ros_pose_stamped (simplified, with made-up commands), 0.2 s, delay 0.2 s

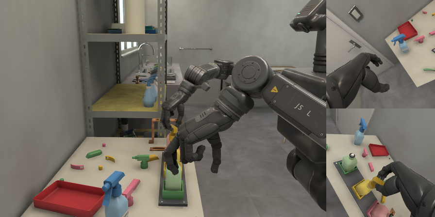R 470 -157 216, 1 0 -100, 89 45 1, 13, tips 15 33 124, 24 61 125, 7 61 125, -10 42 56, -22 42 51. L 429 328 292, 0 0 -100, -100 0 0, 68, tips 15 -5 124, 24 -88 125, 6 -89 125, -10 -40 66, -22 -39 59. Base. Camera 485 856 564, 2 -96 -26, -100 -2 0
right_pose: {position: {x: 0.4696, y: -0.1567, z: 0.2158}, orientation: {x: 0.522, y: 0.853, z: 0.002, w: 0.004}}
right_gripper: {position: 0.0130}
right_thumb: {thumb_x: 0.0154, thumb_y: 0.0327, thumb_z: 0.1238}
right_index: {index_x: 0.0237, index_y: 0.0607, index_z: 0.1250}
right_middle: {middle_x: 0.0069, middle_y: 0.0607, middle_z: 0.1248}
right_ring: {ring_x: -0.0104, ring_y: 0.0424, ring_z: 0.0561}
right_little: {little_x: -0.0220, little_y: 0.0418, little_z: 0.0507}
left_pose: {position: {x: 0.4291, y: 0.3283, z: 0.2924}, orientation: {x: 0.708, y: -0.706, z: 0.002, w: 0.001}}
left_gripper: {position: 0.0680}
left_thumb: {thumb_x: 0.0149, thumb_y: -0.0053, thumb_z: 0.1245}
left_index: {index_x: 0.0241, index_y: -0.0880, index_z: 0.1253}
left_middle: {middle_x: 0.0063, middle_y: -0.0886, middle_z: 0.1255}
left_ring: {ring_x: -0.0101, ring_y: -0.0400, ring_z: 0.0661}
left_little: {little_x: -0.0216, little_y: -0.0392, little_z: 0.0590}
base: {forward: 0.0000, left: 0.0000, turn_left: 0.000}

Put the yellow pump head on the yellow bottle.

right_pose: {position: {x: 0.4690, y: -0.1575, z: 0.2043}, orientation: {x: 0.521, y: 0.854, z: 0.003, w: 0.006}}
right_gripper: {position: 0.0004}
right_thumb: {thumb_x: 0.0169, thumb_y: 0.0478, thumb_z: 0.1188}
right_index: {index_x: 0.0230, index_y: 0.0536, index_z: 0.1228}
right_middle: {middle_x: 0.0063, middle_y: 0.0536, middle_z: 0.1218}
right_ring: {ring_x: -0.0106, ring_y: 0.0426, ring_z: 0.0559}
right_little: {little_x: -0.0216, little_y: 0.0418, little_z: 0.0507}
left_gripper: {position: 0.0681}
left_thumb: {thumb_x: 0.0149, thumb_y: -0.0056, thumb_z: 0.1245}
left_index: {index_x: 0.0241, index_y: -0.0881, index_z: 0.1253}
left_middle: {middle_x: 0.0063, middle_y: -0.0888, middle_z: 0.1255}
left_ring: {ring_x: -0.0101, ring_y: -0.0397, ring_z: 0.0656}
left_little: {little_x: -0.0214, little_y: -0.0392, little_z: 0.0590}
